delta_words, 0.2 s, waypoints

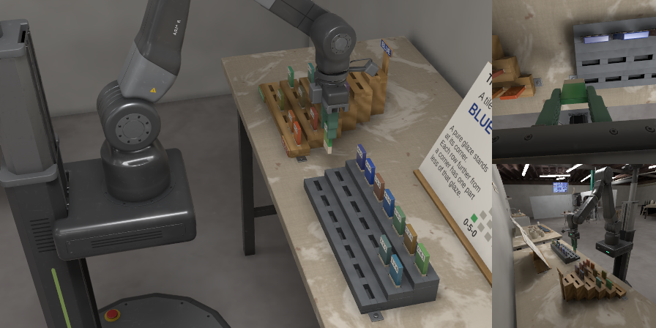R 163 829 1252, 0 100 0, 20 0 -98, 35. Base. Camera 1802, -2 59 80, 100 3 0

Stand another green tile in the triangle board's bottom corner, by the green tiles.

R left 30 away 100 tipaway 0 close 10 B500500500
